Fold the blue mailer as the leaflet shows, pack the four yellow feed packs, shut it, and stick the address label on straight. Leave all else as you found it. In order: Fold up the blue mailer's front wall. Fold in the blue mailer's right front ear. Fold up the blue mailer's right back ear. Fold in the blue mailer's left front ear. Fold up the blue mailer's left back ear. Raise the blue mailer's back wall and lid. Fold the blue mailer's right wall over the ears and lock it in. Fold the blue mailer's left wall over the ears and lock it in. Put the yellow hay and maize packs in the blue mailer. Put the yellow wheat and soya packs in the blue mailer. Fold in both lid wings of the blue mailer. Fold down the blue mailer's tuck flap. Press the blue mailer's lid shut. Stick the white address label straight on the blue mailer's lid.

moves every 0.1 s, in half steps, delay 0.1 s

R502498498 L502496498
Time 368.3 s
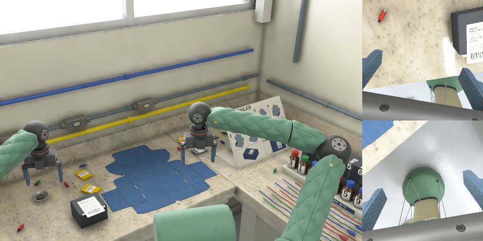C527 R519717581500600500598500520110e640682547 L372726557500600500598500520110e330697440

E490500
E466502
E432504
E399505
E378506
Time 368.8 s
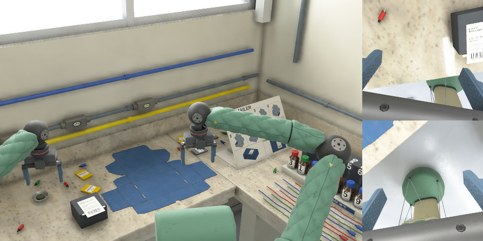C527 R519717581500600500598500520110e639682547 L372726557500600500598500520110e330697440

E371506
E383506
E410505
E445503
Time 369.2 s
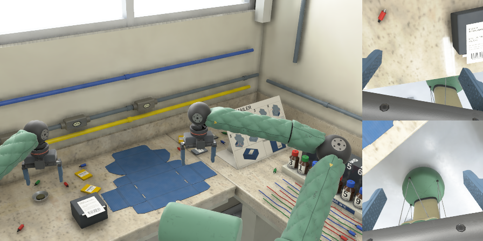C527 R519717581500600500598500520110e639682547 L372726557500600500598500520110e330697440

hold
hold
hold
hold
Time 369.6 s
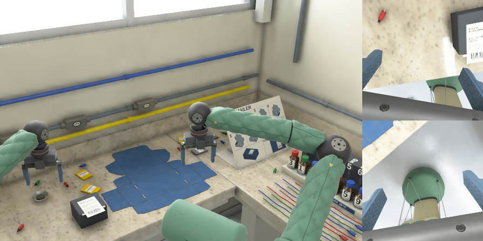C527 R519717581500600500598500520110e639682547 L372726557500600500598500520110e330697440

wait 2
E503500
E518500
E542500
E574500
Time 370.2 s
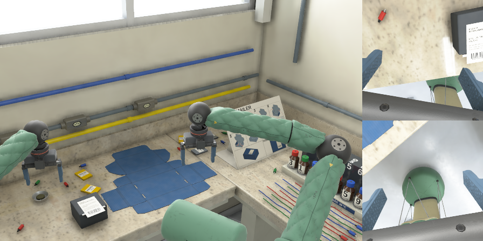C527 R519717581500600500598500520110e639682547 L372726557500600500598500520110e330697440

E605500
E631500
E652500
E664500
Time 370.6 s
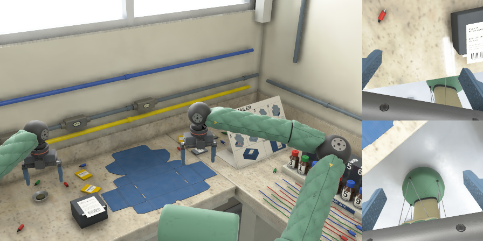C527 R519717581500600500598500520110e639682547 L372726557500600500598500520110e330697440

E669500
E665500
E651500
E630500
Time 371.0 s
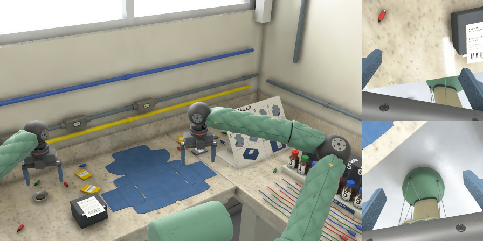C527 R519717581500600500598500520110e639682547 L372726557500600500598500520110e330697440

E604500
E571500
hold
hold
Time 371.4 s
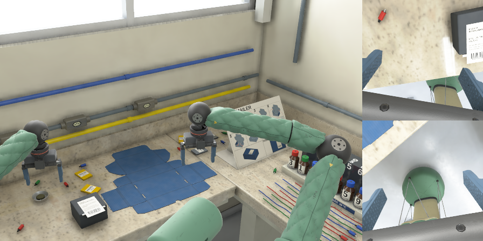C527 R519717581500600500598500520110e639682547 L372726557500600500598500520110e330697440

hold
hold
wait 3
R503496498 L503494498
R503488498e492496507 L503488498e502488511
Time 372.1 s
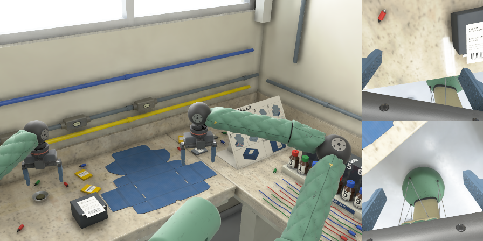C527 R519717581500600500598500520110e639682547 L372726557500600500598500520110e330697440

R503478498e492484507 L503478498e502478511
R502466496e492472507 L502466496e502466511
R502460496e492466507 L502458496e502458511
R503450498e491460508 L503448498e503452512
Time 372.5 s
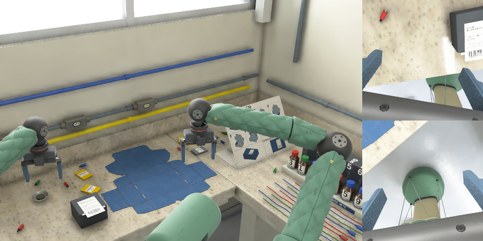C527 R519712581500600500598500520110e640678547 L372721556500600500598500520110e330694440

R503446498e491458508 L503444498e504450514
R502446499e491456508 L502444499e503450512
R502448499e491458508 L502448499e503450512
R502450499e492458507 L503450498e503450512
